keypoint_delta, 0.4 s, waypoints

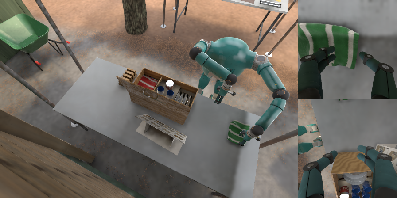R 503 1071 596, -2 100 -5, -46 -6 -89, 50, tips 0 -34 145, 12 33 146, -12 33 147. L 724 1317 342, 0 100 0, -46 0 -89, 59, tips 0 39 146, 12 -38 146, -12 -37 147. Base. Camera 1382, -3 87 49, 100 3 0

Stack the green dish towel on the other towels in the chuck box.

R500500500502501503498500495t500500500i500500500m500501500 L493547499498500494500500504t500500500i500500500m500500500 B500500500
